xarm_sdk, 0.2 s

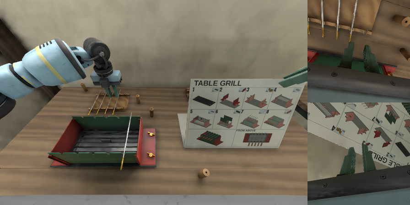R 441 -376 313, 47 1 -88, -58 76 -30, 16. L 579 200 132, -1 0 -100, 1 -100 0, 22. Base. Head 0 47. Camera 199 0 478, 69 0 -73, 0 -100 0
right.set_servo_cartesian([440.9, -376.4, 312.9, -161.4, 21.3, -135.9])
right.set_gripper_position(122)
left.set_servo_cartesian([579.4, 200.3, 132.0, -179.9, 0.4, 0.8])
left.set_gripper_position(166)
base.move(0.0, 0.0, 0.0)
head.move(0.0, 46.6)

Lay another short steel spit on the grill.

right.set_servo_cartesian([441.0, -376.5, 312.8, -161.5, 21.3, -135.9])
left.set_servo_cartesian([625.2, 217.3, 103.0, -179.7, -0.2, 0.7])
base.move(0.0, -0.1, 0.0)
head.move(-0.1, 46.5)
